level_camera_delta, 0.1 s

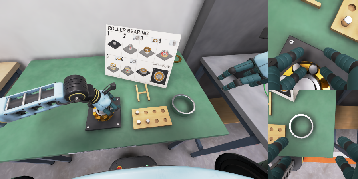R 332 258 228, -5 95 30, 99 0 16, 78, tips 19 -48 131, 19 47 131, -19 47 131, -19 -47 131. L -103 469 252, 36 91 22, 52 0 -85, 30, tips 18 24 131, 19 -22 131, -19 -19 130, -19 19 130. Base. Camera 538, 0 80 60, 100 0 0

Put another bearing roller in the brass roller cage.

R500500500500500500501i500500500m500500500r500500500 L507488497500501500506t500503500i500496500m500493500r500507500 B500500500
